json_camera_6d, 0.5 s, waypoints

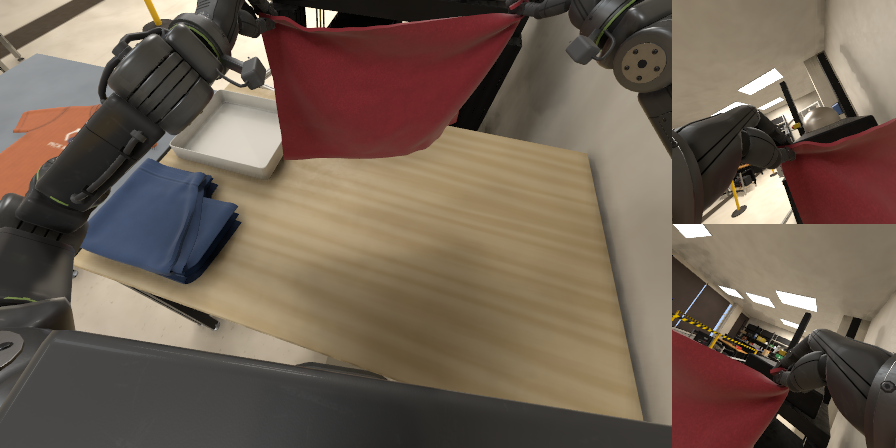R 267 -325 414, -43 -28 86, -8 -94 -34, 0, tips 12 36 104, 19 42 106, 3 40 106, -11 38 102, -23 40 92. L -94 -286 389, 41 -35 84, 7 93 35, 0, tips 13 -35 104, 18 -42 106, 3 -40 106, -11 -38 103, -23 -40 92. Base. Head 8 58. Camera 601, 0 -53 -85
{"right": {"position": [0.267, -0.325, 0.414], "rotation": [-0.901, 0.213, -0.378, -0.077, -0.936, -0.344], "gripper": 0.000, "thumb": [0.012, 0.036, 0.104], "index": [0.019, 0.042, 0.106], "middle": [0.003, 0.040, 0.106], "ring": [-0.011, 0.038, 0.102], "little": [-0.023, 0.040, 0.092]}, "left": {"position": [-0.094, -0.286, 0.389], "rotation": [0.908, 0.080, -0.411, 0.075, 0.934, 0.348], "gripper": 0.000, "thumb": [0.013, -0.035, 0.104], "index": [0.018, -0.042, 0.106], "middle": [0.003, -0.040, 0.106], "ring": [-0.011, -0.038, 0.103], "little": [-0.023, -0.040, 0.092]}, "base": [0.000, 0.000, 0.000], "head": [0.141, 1.013]}

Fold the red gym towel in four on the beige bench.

{"right": {"position": [0.265, -0.325, 0.414], "rotation": [-0.901, 0.212, -0.377, -0.077, -0.936, -0.343], "gripper": 0.000, "thumb": [0.018, 0.070, 0.082], "index": [0.015, 0.021, 0.094], "middle": [0.005, 0.028, 0.098], "ring": [-0.011, 0.038, 0.102], "little": [-0.023, 0.040, 0.092]}, "left": {"position": [-0.094, -0.286, 0.389], "rotation": [0.908, 0.080, -0.410, 0.075, 0.934, 0.349], "gripper": 0.001, "thumb": [0.018, -0.069, 0.083], "index": [0.015, -0.022, 0.095], "middle": [0.005, -0.028, 0.099], "ring": [-0.011, -0.038, 0.103], "little": [-0.023, -0.040, 0.091]}, "base": [0.000, 0.000, 0.000], "head": [0.144, 1.012]}
